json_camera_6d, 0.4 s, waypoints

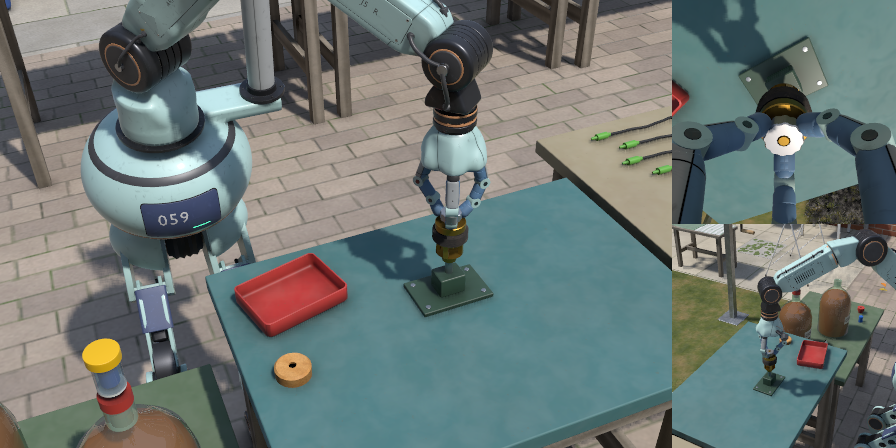R 170 -17 1204, 5 80 60, 80 32 -50, 23, tips 0 -20 145, 17 10 145, -17 10 145. Camera 871, -5 -80 -60
{"arm": {"position": [0.170, -0.017, 1.204], "rotation": [0.596, -0.506, 0.624, 0.802, 0.324, -0.502], "gripper": 0.023, "thumb": [0.000, -0.020, 0.145], "index": [0.017, 0.010, 0.145], "middle": [-0.017, 0.010, 0.145]}}

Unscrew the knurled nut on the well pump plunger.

{"arm": {"position": [0.169, -0.018, 1.202], "rotation": [-0.263, -0.567, 0.781, 0.964, -0.198, 0.181], "gripper": 0.008, "thumb": [0.000, 0.010, 0.127], "index": [-0.017, -0.010, 0.118], "middle": [0.018, -0.010, 0.117]}}
